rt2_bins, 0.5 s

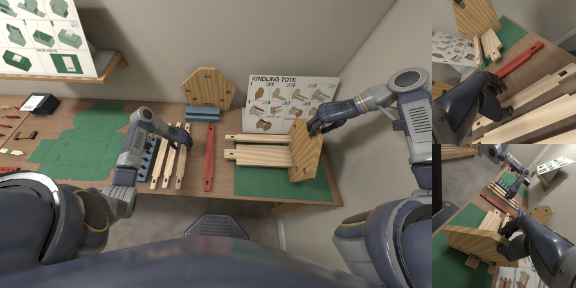R 445 -343 1128, 0 4 -100, 3 100 4, 12, tips 15 32 124, 25 59 125, 7 59 125, -10 42 56, -22 42 51. L 452 193 930, 0 0 -100, -2 100 0, 40, tips 16 -19 124, 21 -74 125, 4 -74 125, -12 -75 122, -28 -77 109. Base. Head 4 60. Camera 98 5 1605, 50 3 -87, 6 -100 0

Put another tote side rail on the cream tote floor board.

0 128 128 128 128 128 128 254 128 128 128 128 128 128 128 128 128 128 128 128 128 128 128 128 128 120 128 128 128 148 128 128 128 128 128 128 128 128 128 128 128 128 128 128 128 128 128 128 128 128
